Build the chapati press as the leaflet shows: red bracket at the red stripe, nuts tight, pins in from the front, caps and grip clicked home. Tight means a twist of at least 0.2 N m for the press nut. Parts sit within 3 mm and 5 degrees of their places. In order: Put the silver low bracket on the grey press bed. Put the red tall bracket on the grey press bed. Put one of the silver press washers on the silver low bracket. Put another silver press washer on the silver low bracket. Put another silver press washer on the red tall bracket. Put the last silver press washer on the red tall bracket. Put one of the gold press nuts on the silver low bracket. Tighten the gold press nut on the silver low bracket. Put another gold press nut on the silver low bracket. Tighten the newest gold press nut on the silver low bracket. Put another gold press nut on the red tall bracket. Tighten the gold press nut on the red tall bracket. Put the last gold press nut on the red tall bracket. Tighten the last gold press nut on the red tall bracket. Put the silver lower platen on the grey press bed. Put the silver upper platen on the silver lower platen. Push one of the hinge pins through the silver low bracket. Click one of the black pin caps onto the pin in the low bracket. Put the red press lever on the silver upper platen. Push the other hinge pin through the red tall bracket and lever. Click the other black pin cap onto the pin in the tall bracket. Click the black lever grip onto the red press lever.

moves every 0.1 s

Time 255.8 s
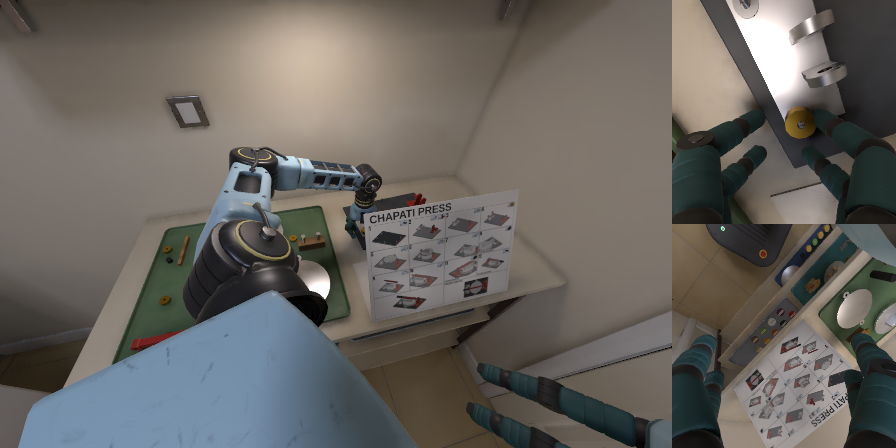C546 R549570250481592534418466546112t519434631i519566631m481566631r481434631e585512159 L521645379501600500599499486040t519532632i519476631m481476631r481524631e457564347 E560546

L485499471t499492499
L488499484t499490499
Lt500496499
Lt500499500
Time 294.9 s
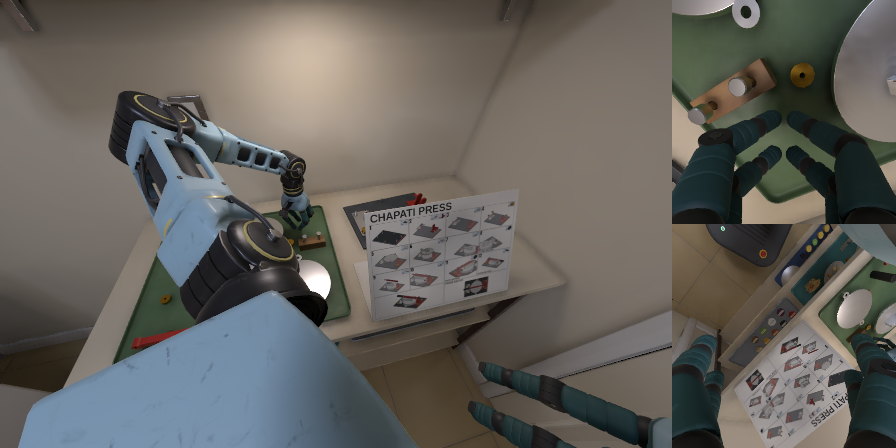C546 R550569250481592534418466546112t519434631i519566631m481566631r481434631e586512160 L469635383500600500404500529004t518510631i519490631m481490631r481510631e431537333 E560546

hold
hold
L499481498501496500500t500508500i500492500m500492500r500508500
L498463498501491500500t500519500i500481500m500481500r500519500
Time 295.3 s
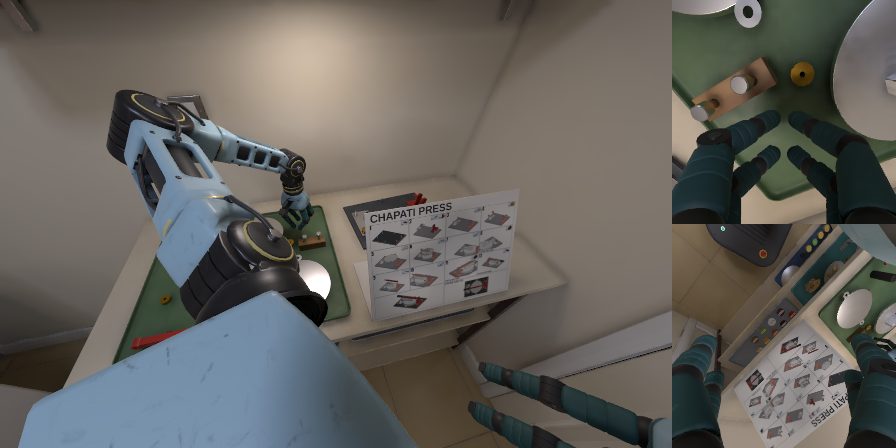C546 R550569250481592534418466546112t519434631i519566631m481566631r481434631e586512159 L469633383500600500404500527010t518514631i519487631m481487631r481513631e431536332 E560546

L498450498500486500500
L497452498500483500500e491486485
L497471499500480500500
L497494499500478500500
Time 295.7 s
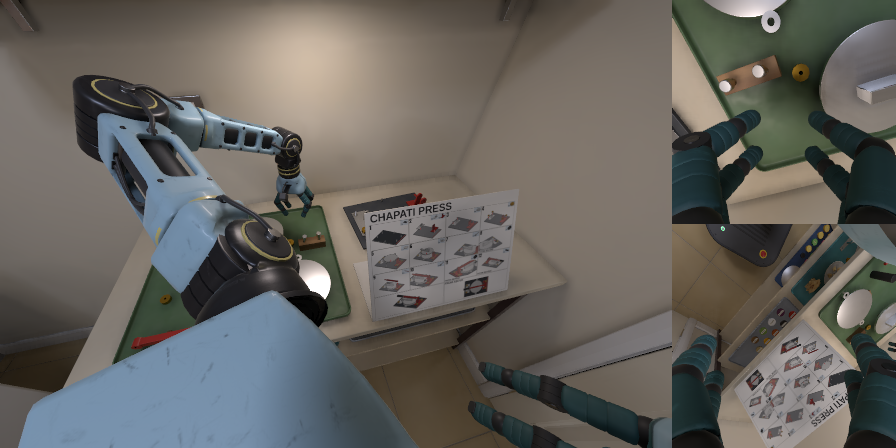C546 R550569250481592534418466546112t519434631i519566631m481566631r481434631e586512160 L468619383500600501400500507041t518529631i519472631m481472631r481528631e428531327 E560546

L496521499500478500500
L497537499500481500500
L497533498500487500500
hold
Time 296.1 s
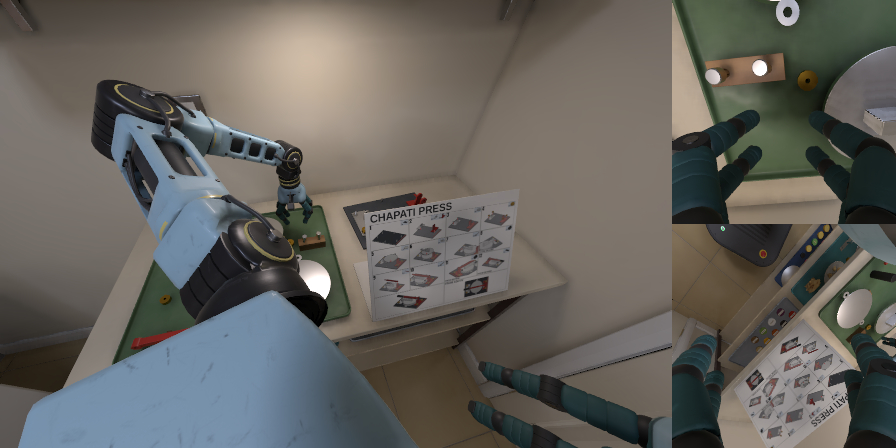C546 R550569250481592534418466546112t519434631i519566631m481566631r481434631e586512159 L467629383500600500401500487041t518529631i519471631m481471631r481529631e429533330 E560546

hold
hold
hold
hold
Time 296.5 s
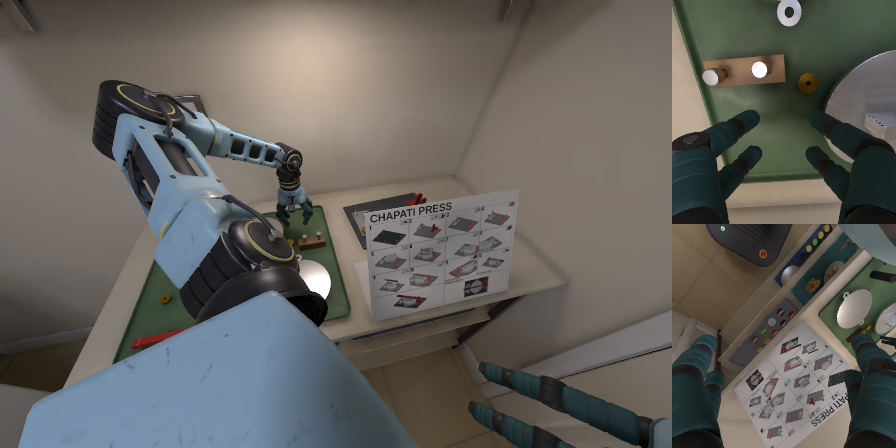C546 R550569250481592534418466546112t519434631i519566631m481566631r481434631e586512160 L467630383500600500401500486041t518529631i519471631m481471631r481529631e430533330 E560546

L499490498500513500500t500496499i500506499m500505499r500495499
L498481495500527500500t500486497i500521494m500520495r500480495
L497474493500538500500t500495499i500508498m500507499r500493499e490493487
L497474492500541500500t500485495i500523491m500523492r500477492e490494487
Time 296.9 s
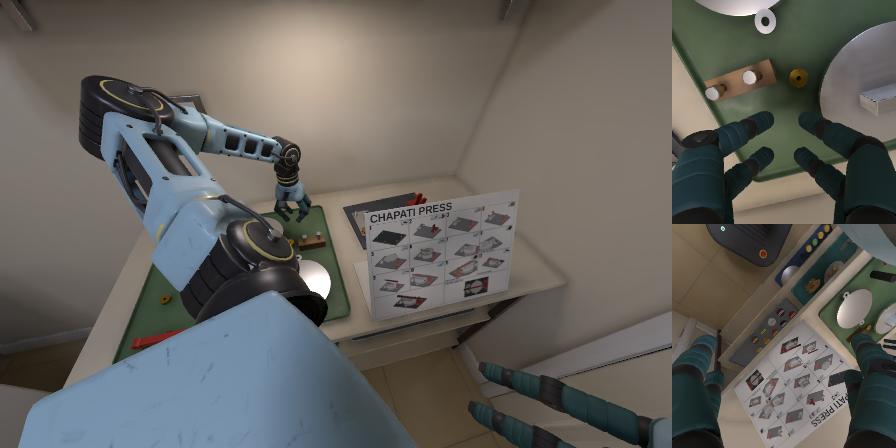C546 R550569250481592534418466546112t519434631i519566631m481566631r481434631e586512159 L466624382500600500401500515020t518520629i519484628m481483629r481517629e428531328 E560546

L498476492500541500500t500504502i500492503m500493503r500507503e491495488
L498478492500541500500r500508503e492496489
L497481492500541500500m500487504r500513504e492497489
L497483492499542500500
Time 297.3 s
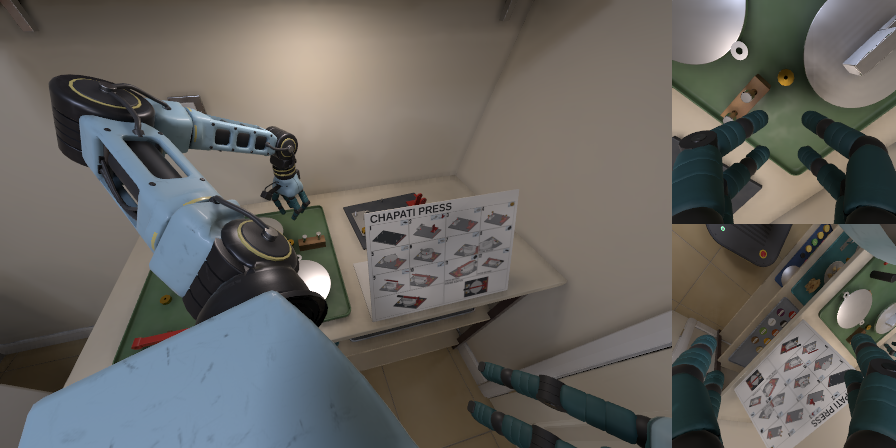C546 R550569250481592534418466546112t519434631i519566631m481566631r481434631e586512160 L466617380500600501419500559029t518523631i519478631m481478631r481522631e425530323 E560546

L497486492499542500500i500497500
L497488492500542500500
L497491492500541500500
L497493491500541500500
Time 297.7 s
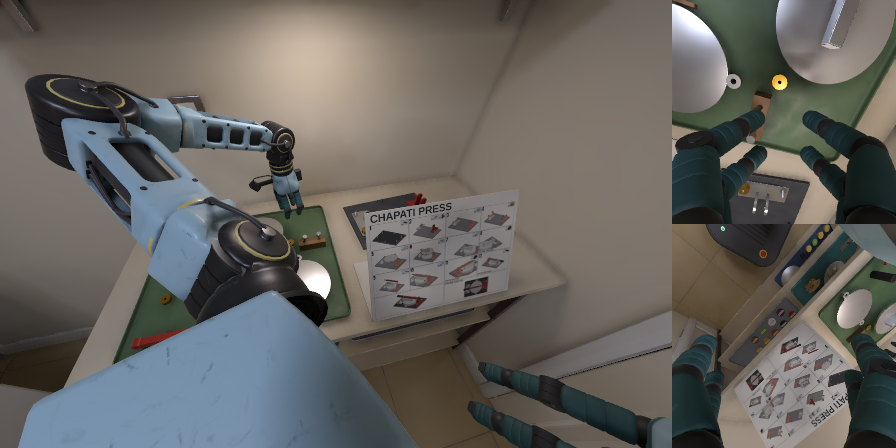C546 R550569250481592534418466546112t519434631i519566631m481566631r481434631e586512160 L465614377500600500456500590032t518523631i519476631m481476631r481524631e423529320 E560546

L497495491500541500500e494503493
L497497492500542500500e494504493
L497500492500542500500e494505494
L497503492500542500500
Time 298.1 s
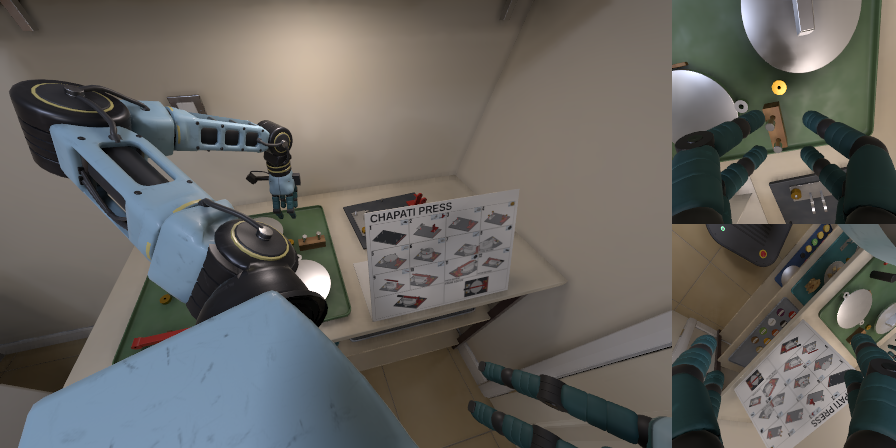C546 R550569250481592534418466546112t519434631i519566631m481566631r481434631e586512160 L464613375500600500503500600032t518523631i519476631m481476631r481524631e421529318 E560546

L497505492500541500500
L497508491500541500500
L497510492500541500500
L496512492500542500500
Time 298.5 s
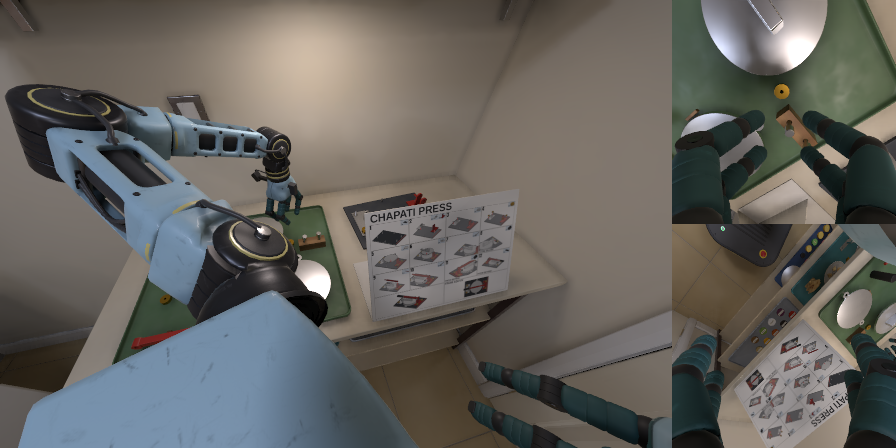C546 R550569250481592534418466546112t519434631i519566631m481566631r481434631e586512160 L463616373500600500549500587032t518523631i519476631m481476631r481524631e420530317 E560546

L497515492501542500500e497506499
L497517492501542500500e497507499
L497520492501541500500e498507501
L497522492500541500500e499506502
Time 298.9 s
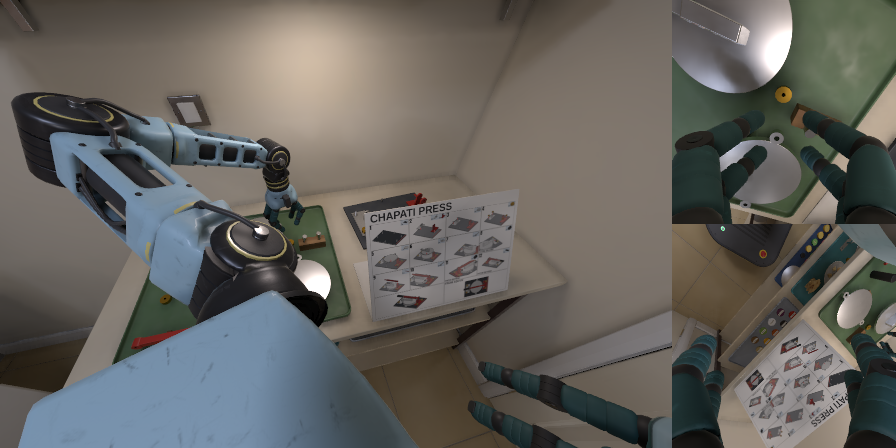C546 R550569250481592534418466546112t519434631i519566631m481566631r481434631e586512160 L462622370500600500584500554032t518524631i519476631m481476631r481524631e419532317 E560546

L497524492500541500500e500506504
L497524492500539500500e501506505
L498517494500528500500e501505504
L498509496500515500500
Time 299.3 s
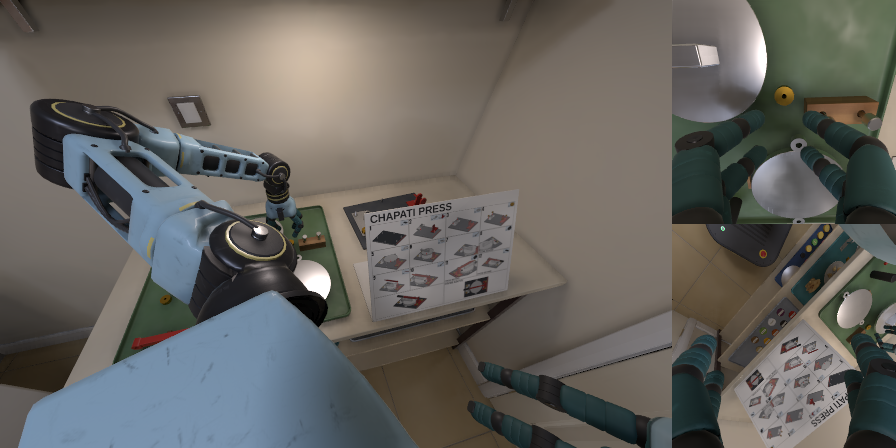C546 R550569250481592534418466546112t519434631i519566631m481566631r481434631e586512160 L461630368500600500599500517032t518524631i519476631m481476631r481524631e419534318 E560546

hold
hold
hold
L500520498501500500500
L500539498
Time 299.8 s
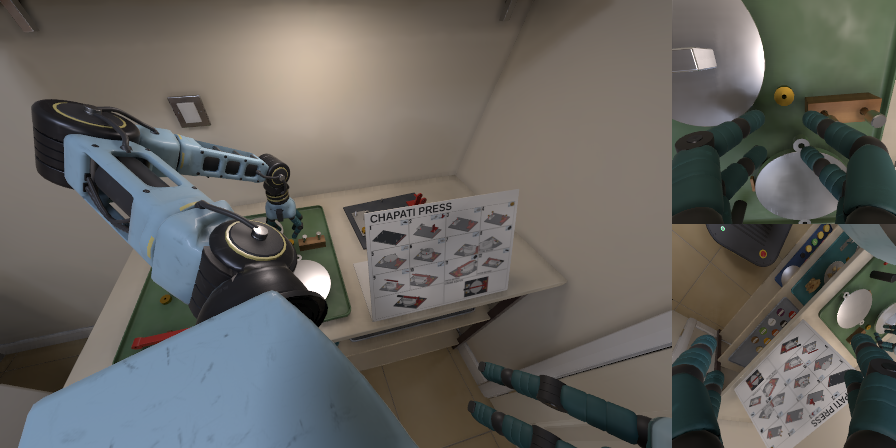C546 R550569250481592534418466546112t519434631i519566631m481566631r481434631e586512160 L461631369500600500599500514032t518524631i519476631m481476631r481524631e420535319 E560546

L500545498
L500536499
L500520499
L500509498
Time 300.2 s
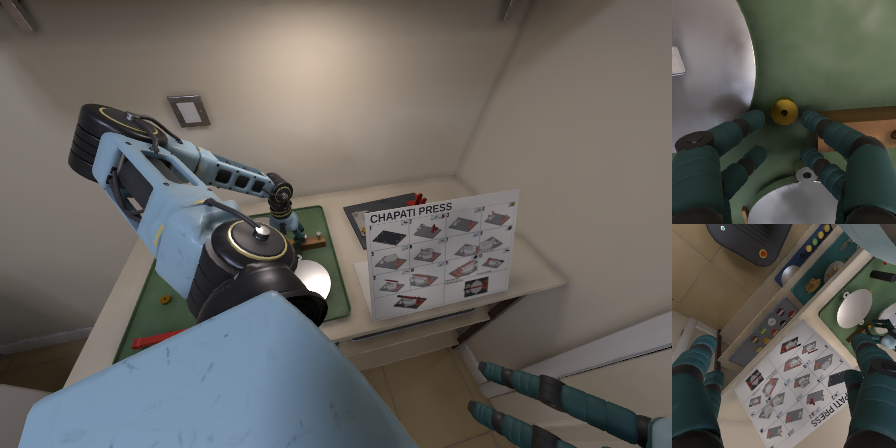C546 R550569250481592534418466546112t519434631i519566631m481566631r481434631e586512159 L461644368500600500599500514030t518522631i519476631m481476631r481523631e423538325 E560546

Lt500503500
hold
Lt500504500r500502500
Lr500503501
L502502498t500505501i500499501
L503505498499500501500
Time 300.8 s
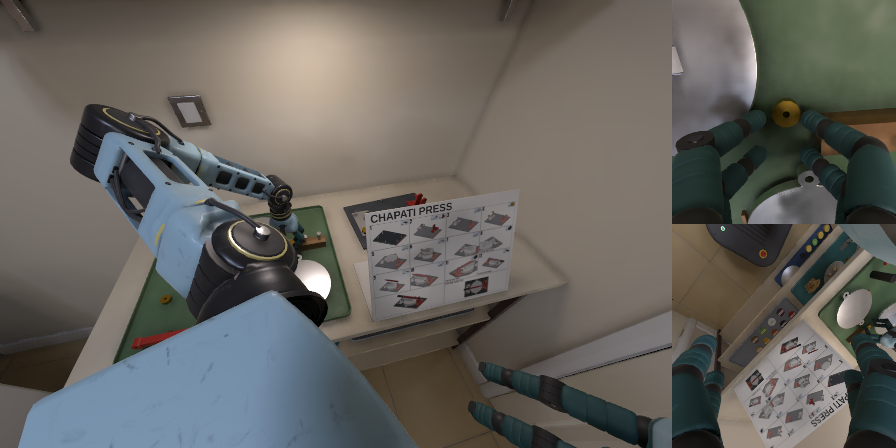C546 R550569250481592534418466546112t519434631i519566631m481566631r481434631e586512160 L461645368500600501599499515029t519522630i519477631m481476631r481523631e423538325 E560546

L503508498t500506502r500504501
L503512498499501501500
L504513498t499507502i500497501
Lt499508502r500507502
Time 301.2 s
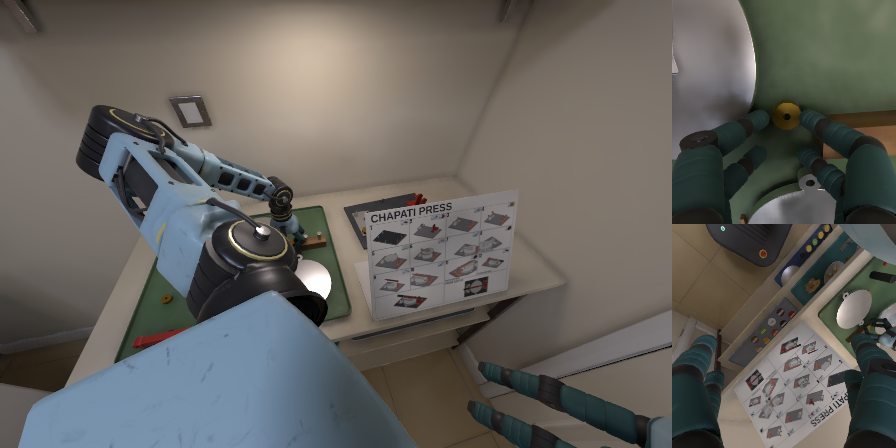C546 R550569251481592534418466546112t519434631i519566631m481566631r481434631e587512161 L461646369501600501599499515025t519520630i519479631m481476631r481520630e424539327 E560546

Lt498509502i500495501r500508502
Lt498510502i500494501r500509502
Lt498511502i500493501r500510502
Lt498512502i500492501
Lt499501502i500501501m500505500r500501502
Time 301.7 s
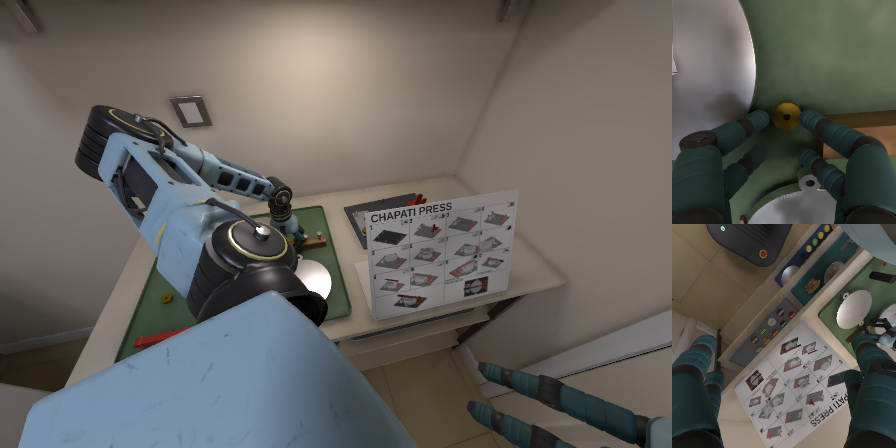C545 R550569251481592534418466546112t519434631i519566631m481566631r481434631e587512161 L461646369502600501599498515026t519521630i519479631m481476631r481520630e424539327 E560546

Lt499498501i500503501r500499502
Lt499497501r500498501
Lt499503501i500505500m500505500r500498501
Li500501499m500505500r500499501
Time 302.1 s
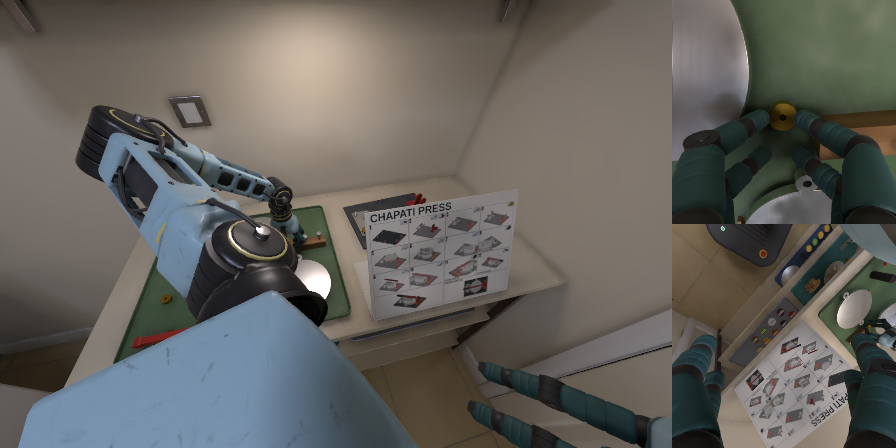C546 R550569251481592534418466546112t519434631i519566631m481566631r481434631e586512161 L461646369502600501599498515020t519516630i519480632m481481631r481514629e424539327 E560546

L501509497r500499501
Lm500505500r500498501
Li500501500m500505500r500498501
Lm500505500r500498501
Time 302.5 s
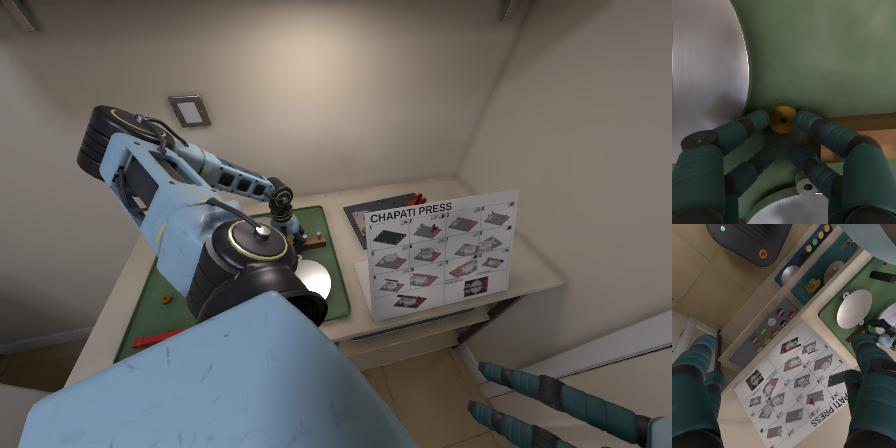C546 R550569250481592534418466546112t519434631i519566631m481566631r481434631e586512160 L461647369502600501599498515020t519516629i519480631m481487631r481511630e424539327 E560546

Li500500501m500505500r500497501
Li500501500m500505500r500497501
Lm500505500r500497501
Li500499500m500505500r500497501
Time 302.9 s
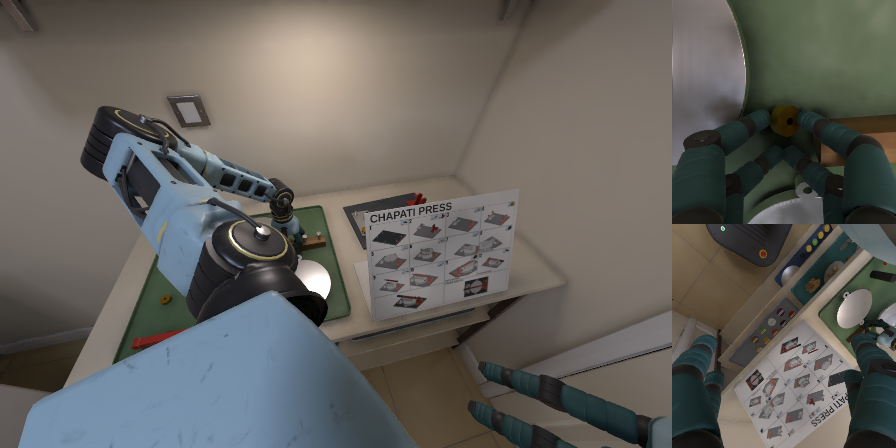C546 R550569250481592534418466546112t519434631i519566631m481566631r481434631e586512160 L461648369501600501599499515022t519519630i519481631m481492631r481506631e424540327 E560546

Lt500496499i500508497m500507496r500495497
Li500509497m500507496r500494496
hold
Lt499496500m500507497
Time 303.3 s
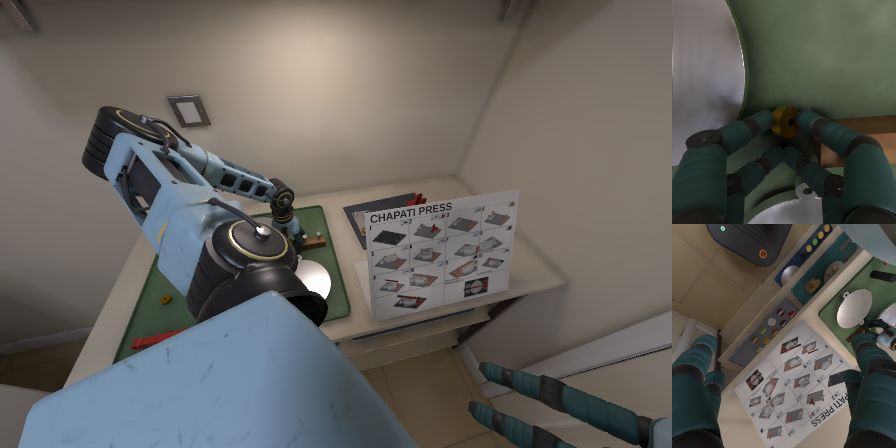C546 R550569250481592534418466546112t519434631i519566631m481566631r481434631e586512159 L461648369500600500599500514017t519518630i519485630m481493630r481505630e425540327 E560546

Lt499496499i500505499r500494498
hold
hold
L500495496
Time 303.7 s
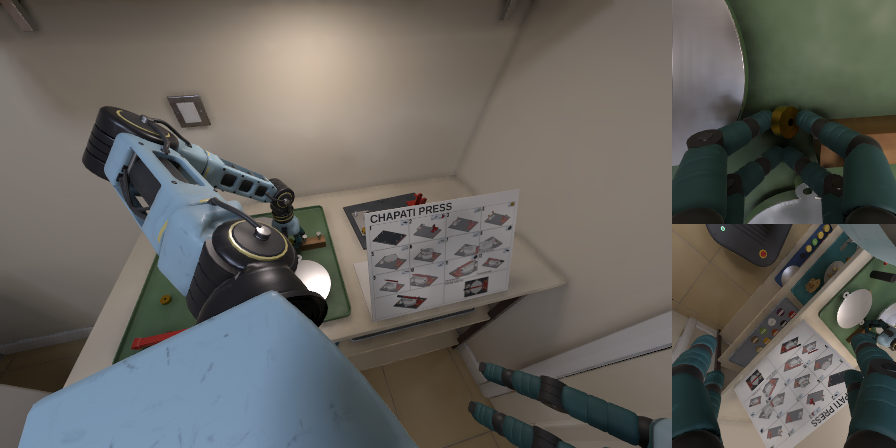C546 R550569250481592534418466546112t519434631i519566631m481566631r481434631e586512159 L461648369500600500599500514017t519517630i519485630m481493631r481505630e425540327 E560546

L500485496
L500468496500500501500e490491485
L499453496500497501500t500496499i500505499m500508497e485487477
L496448499500489500500i500505498m500510496r500492496
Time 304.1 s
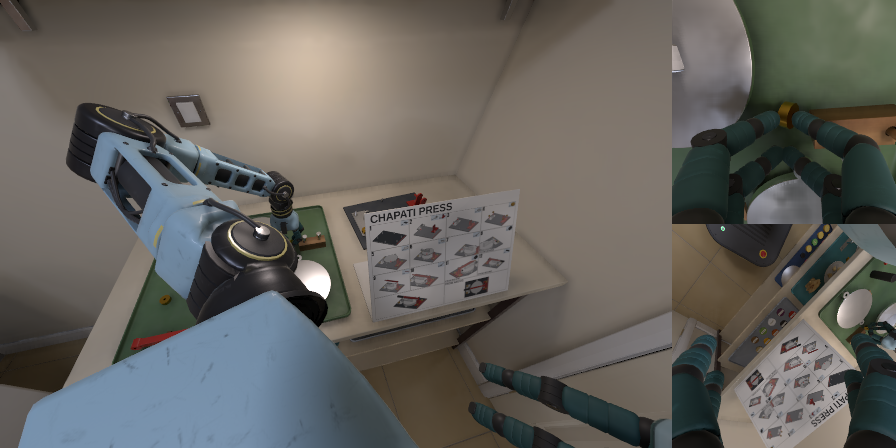C546 R550569250481592534418466546112t519434631i519566631m481566631r481434631e586512159 L461640368499600500599501515009t519514629i519489629m481493631r481505630e422537323 E560546

L493452503500480500500t500497499i500506498m500511495r500490495
L489461506499471500500t500500502i500500502m500503500r500499501
L491475505499476500500
L494487502500485500500t500500502i500499503
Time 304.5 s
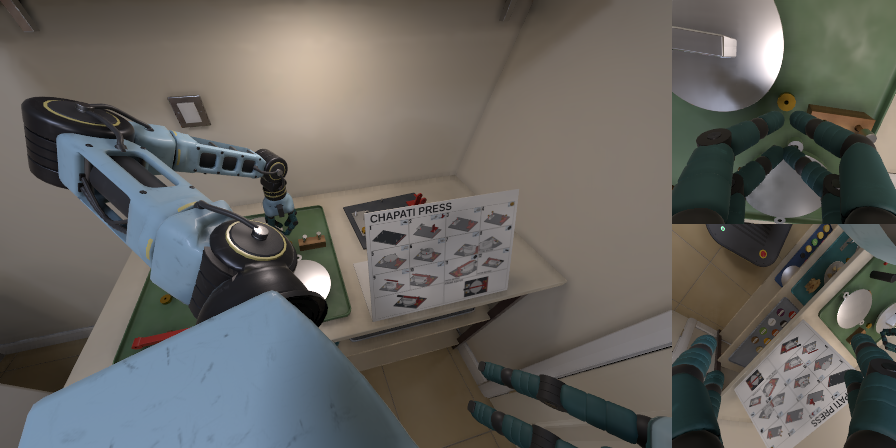C546 R550569250481592534418466546112t519434631i519566631m481566631r481434631e586512160 L459626370500600500592501540005t519513630i519492630m481493631r481506632e419533317 E560546

L498495499t500497501i500502502
Lt500496500i500504500
Lt500495500i500504500
Lt500499500i500498500m500498499r500502499
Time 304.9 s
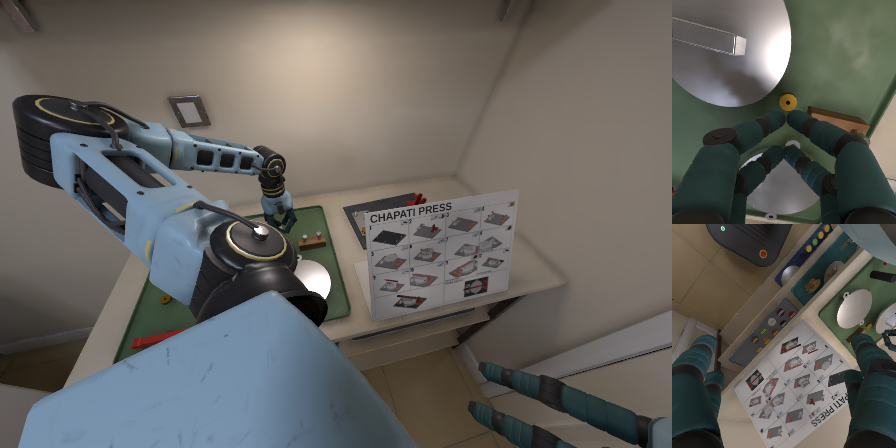C546 R550569250481592534418466546112t519434631i519566631m481566631r481434631e586512160 L458625370499600500590501544000t519509631i519494631m481493632r481507632e419533316 E560546

L499500500500510500500t500513500i500484500m500484499r500516499
L499501500500524500500t500519500i500478500m500479499r500521499
L498502500500537500500
L498502500500543500500
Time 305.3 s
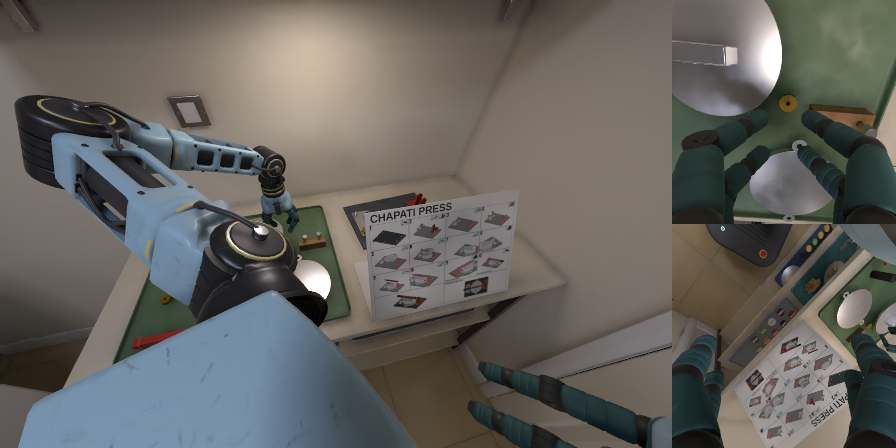C546 R550569250481592534418466546112t519434631i519566631m481566631r481434631e586512160 L458626370499600500597501525032t519525631i519477631m481476631r481523631e419533317 E560546

L497502500500544500500e498505499
L497502501500544500500
L497502501500544499500
L498502501500545499500
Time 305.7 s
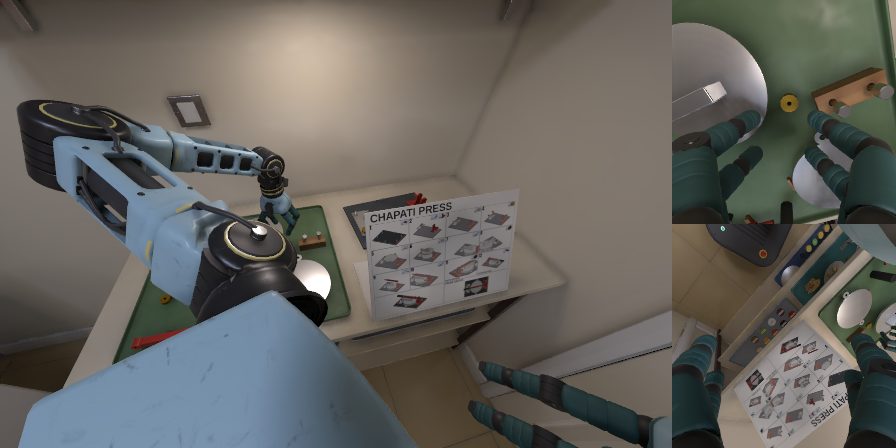C546 R550569250481592534418466546112t519434631i519566631m481566631r481434631e586512160 L457626371500600500596500474040t519528631i519472631m481472631r481528631e418534317 E560546

L498502501500545500500
L498502501500545500500e498505500
L497502500500544500500
L497503500500544500500
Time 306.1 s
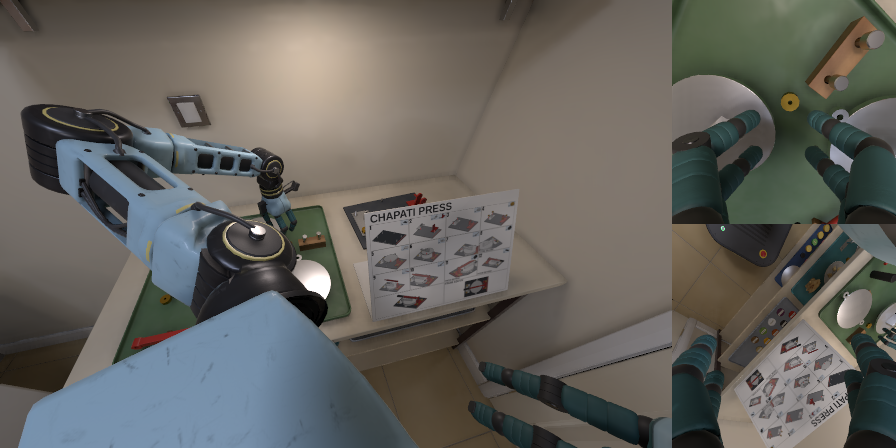C546 R550569250481592534418466546112t519434631i519566631m481566631r481434631e586512160 L456628371500600500571500429040t519528631i519472631m481472631r481528631e418536317 E560546

L497503500500544500500
L498502501500544500500
L498502501500544499500e498505499
L497502501500544499500
